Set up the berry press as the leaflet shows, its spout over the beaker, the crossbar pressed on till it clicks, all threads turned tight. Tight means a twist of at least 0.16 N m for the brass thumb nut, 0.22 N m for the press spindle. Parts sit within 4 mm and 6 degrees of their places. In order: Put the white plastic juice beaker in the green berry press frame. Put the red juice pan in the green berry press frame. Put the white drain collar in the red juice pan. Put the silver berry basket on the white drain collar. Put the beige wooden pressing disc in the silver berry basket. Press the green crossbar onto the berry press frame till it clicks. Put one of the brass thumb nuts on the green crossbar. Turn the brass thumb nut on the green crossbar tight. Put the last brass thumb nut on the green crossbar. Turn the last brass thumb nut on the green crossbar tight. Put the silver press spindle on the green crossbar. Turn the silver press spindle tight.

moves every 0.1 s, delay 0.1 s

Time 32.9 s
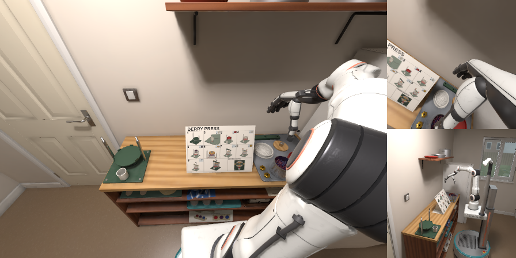C541 R612603383499600501499499600136t521477671i530657673m506657674r482658668l460655641e546534275

R545530505500510499500
R543533504501510499500
R542536504501510498500
R538538504501510498500
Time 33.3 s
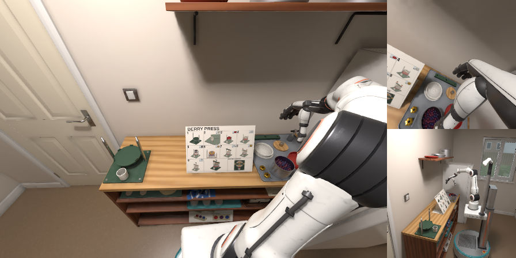C541 R631617385499600501514499599136t521477671i530657673m506657674r482658668l460655641e556538283

R537540504500510499500
R535541503500511499500
R533542503501511498500
R532542503501510498500
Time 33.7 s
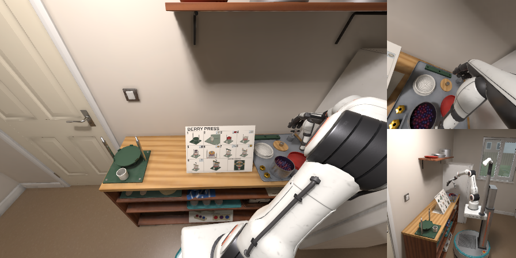C541 R645633386498600500528500596136t521477671i530657673m506657674r482658668l460655641e566543289

R532543503501510498500
R532543503501509498500
R532542503501508498500
R533542503501507498500
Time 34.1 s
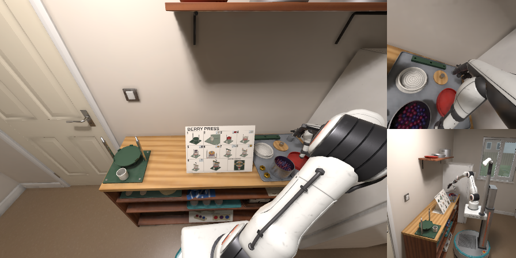C541 R659652388499600501541500591136t521477671i530657673m506657674r482658668l460655641e577551296

R533543503501505498500
R529540503501503499500
R526536503501502499500
R519528502500502498500
